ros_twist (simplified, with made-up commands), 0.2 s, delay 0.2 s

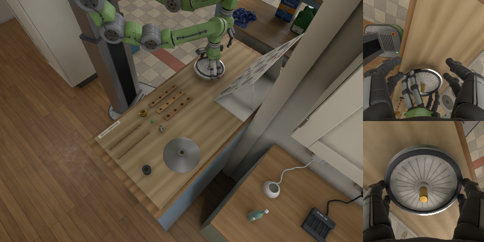R 538 28 928, 0 0 -100, -65 76 0, 126, tips 18 -81 142, 18 84 141, -18 82 142, -18 -82 143. L 537 169 995, 0 -14 -99, 100 0 0, 91, tips 18 54 147, 18 -53 147, -18 -54 147, -18 54 146. Base. Camera 725 -828 1835, -18 46 -87, 92 40 2

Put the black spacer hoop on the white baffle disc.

right_twist: {linear: {x: 0.001, y: 0.001, z: 0.057}, angular: {x: 0.00, y: 0.00, z: 0.00}}
right_gripper: {position: 0.126}
right_thumb: {thumb_x: 0.000, thumb_y: -0.007, thumb_z: -0.008}
right_index: {index_x: 0.000, index_y: 0.013, index_z: -0.008}
right_middle: {middle_x: 0.000, middle_y: 0.012, middle_z: -0.008}
right_ring: {ring_x: 0.000, ring_y: -0.010, ring_z: -0.009}
left_twist: {linear: {x: 0.000, y: 0.000, z: 0.000}, angular: {x: 0.00, y: 0.00, z: 0.00}}
left_gripper: {position: 0.091}
left_thumb: {thumb_x: 0.000, thumb_y: 0.000, thumb_z: 0.000}
left_index: {index_x: 0.000, index_y: 0.000, index_z: 0.000}
left_middle: {middle_x: 0.000, middle_y: 0.000, middle_z: 0.000}
left_ring: {ring_x: 0.000, ring_y: 0.000, ring_z: 0.000}
cmd_vel: {linear: {x: 0.000, y: 0.000}, angular: {z: 0.00}}
